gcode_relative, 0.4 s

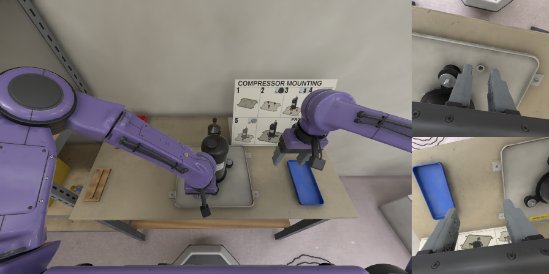R 392 -251 212, 0 0 -100, -1 100 0, 66. L 342 18 52, 4 0 -100, -1 100 0, 26. Base. Head 0 52. Camera 125 1 666, 62 0 -79, 0 -100 0

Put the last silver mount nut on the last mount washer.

T2 G91 G1 X0.5 Y1.2 Z0.0 A-0.3 B0.3 C0.0 S26.0
